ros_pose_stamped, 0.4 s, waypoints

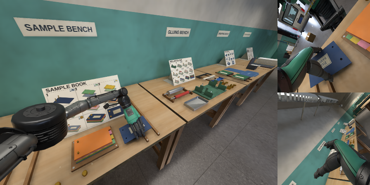R 202 -319 1459, 90 44 8, 41 -89 20, 96, tips 15 -12 123, 21 106 124, 4 106 125, -13 107 122, -28 104 102. L 512 -20 857, 10 -22 -97, 94 34 2, 96, tips 18 4 125, 23 -121 117, 2 -116 124, -15 -130 111, -28 -111 98. Base. Camera 140 -9 1335, 84 -9 -53, -10 -100 1
right_pose: {position: {x: 0.2025, y: -0.3191, z: 1.4589}, orientation: {x: -0.643, y: -0.217, z: -0.729, w: 0.093}}
right_gripper: {position: 0.0960}
right_thumb: {thumb_x: 0.0150, thumb_y: -0.0120, thumb_z: 0.1231}
right_index: {index_x: 0.0211, index_y: 0.1057, index_z: 0.1242}
right_middle: {middle_x: 0.0040, middle_y: 0.1063, middle_z: 0.1253}
right_ring: {ring_x: -0.0125, ring_y: 0.1067, ring_z: 0.1216}
right_little: {little_x: -0.0281, little_y: 0.1044, little_z: 0.1022}
left_pose: {position: {x: 0.5122, y: -0.0196, z: 0.8570}, orientation: {x: 0.571, y: 0.812, z: -0.063, w: 0.103}}
left_gripper: {position: 0.0960}
left_thumb: {thumb_x: 0.0177, thumb_y: 0.0036, thumb_z: 0.1255}
left_index: {index_x: 0.0232, index_y: -0.1207, index_z: 0.1171}
left_middle: {middle_x: 0.0020, middle_y: -0.1162, middle_z: 0.1245}
left_ring: {ring_x: -0.0153, ring_y: -0.1300, ring_z: 0.1109}
left_little: {little_x: -0.0279, little_y: -0.1106, little_z: 0.0979}
base: {forward: 0.0000, left: 0.0000, turn_left: 0.000}

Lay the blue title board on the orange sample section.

right_pose: {position: {x: 0.2021, y: -0.3187, z: 1.4590}, orientation: {x: -0.643, y: -0.217, z: -0.729, w: 0.093}}
left_pose: {position: {x: 0.5113, y: -0.0197, z: 0.8588}, orientation: {x: 0.566, y: 0.816, z: -0.067, w: 0.100}}
left_gripper: {position: 0.0926}
left_thumb: {thumb_x: 0.0172, thumb_y: -0.0097, thumb_z: 0.1279}
left_index: {index_x: 0.0222, index_y: -0.1237, index_z: 0.1151}
left_middle: {middle_x: 0.0029, middle_y: -0.1051, middle_z: 0.1271}
left_ring: {ring_x: -0.0152, ring_y: -0.1300, ring_z: 0.1109}
left_little: {little_x: -0.0279, little_y: -0.1106, little_z: 0.0981}
base: {forward: 0.0000, left: -0.0004, turn_left: 0.000}
